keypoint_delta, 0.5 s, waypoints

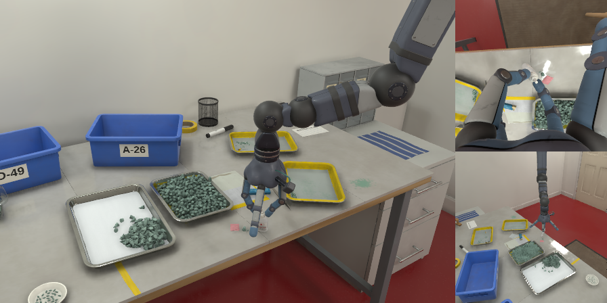R 101 606 895, 0 100 0, -96 0 27, 12, tips 0 -13 147, 111 0 133, 0 15 147, -112 0 132. Base. Camera 1427, 1 44 90, 100 -2 0

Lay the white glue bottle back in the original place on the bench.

R506502524486498467494498465t500502499i499500500m500497499r500500500 B500500500
